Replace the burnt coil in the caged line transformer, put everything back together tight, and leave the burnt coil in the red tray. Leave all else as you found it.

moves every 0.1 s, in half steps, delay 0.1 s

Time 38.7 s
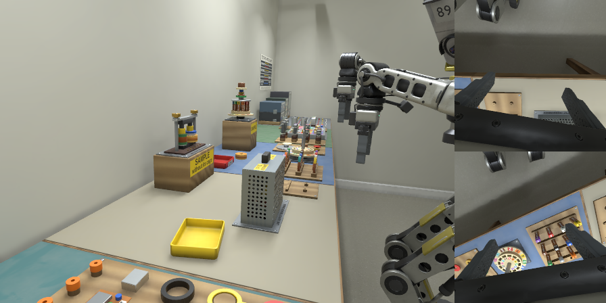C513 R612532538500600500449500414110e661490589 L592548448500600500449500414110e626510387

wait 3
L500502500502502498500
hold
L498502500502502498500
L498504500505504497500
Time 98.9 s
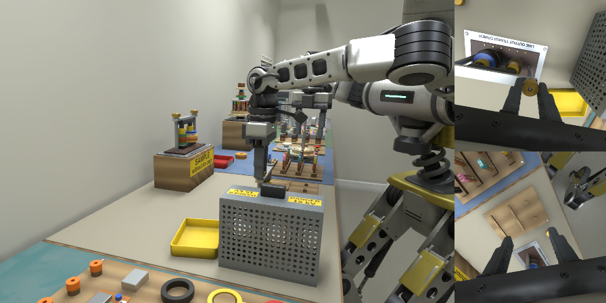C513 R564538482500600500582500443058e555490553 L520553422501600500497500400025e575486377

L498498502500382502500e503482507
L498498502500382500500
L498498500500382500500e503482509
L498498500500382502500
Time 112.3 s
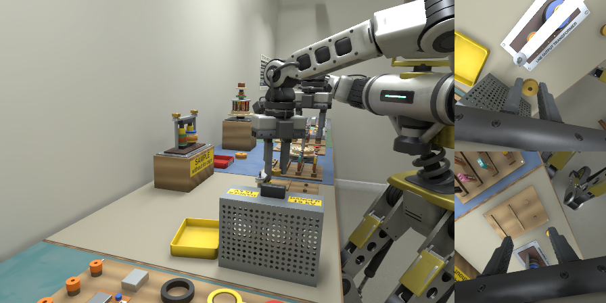C513 R564538482500600500582500443058e555490553 L531555413499600500600501503025e584477367

L563598452500592498500e522550441
L544594467500564498500e512564455
L521586481500534500500e497558479
L507564493498514500500e493538495
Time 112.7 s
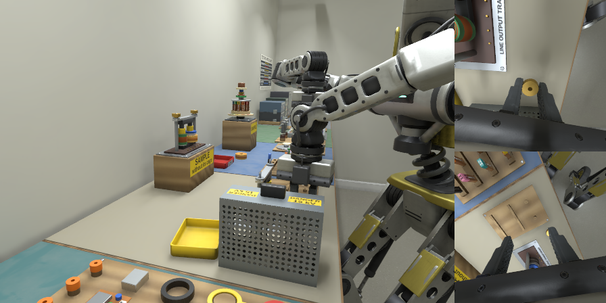C513 R564538482500600500582500443058e555490553 L543578404500600501584500446025e587489357

L502538498
L500516500
L500504500
hold
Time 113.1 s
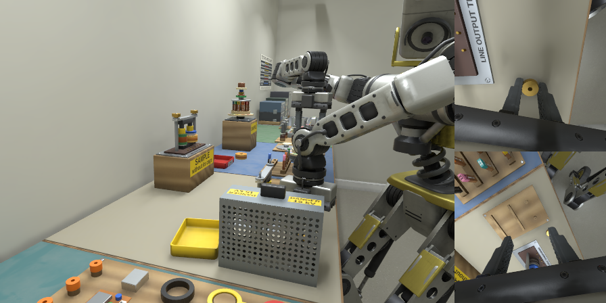C513 R564538482500600500582500443058e555490553 L543583403500600500583500444025e585492358

hold
L500504500502500500511
hold
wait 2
L500482500
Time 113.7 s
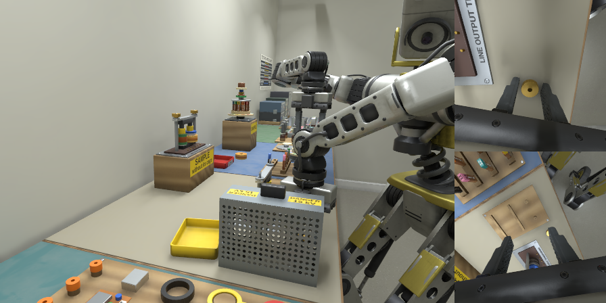C513 R564538482500600500582500443058e555490553 L543584403500600501583500444036e586493357

L500456500
L497430508500516500500
L489410518498544500500
L483414530498572500503e497464518
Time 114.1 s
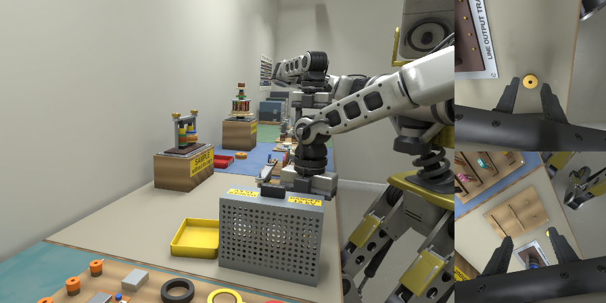C513 R564538482500600500582500443058e555490553 L542569405500600500573500432036e588487357

L479436539500594500500e486476526
L478456545500606500500e477492531
L476466547500608500500e475502530
L476470547500608500500e474504532
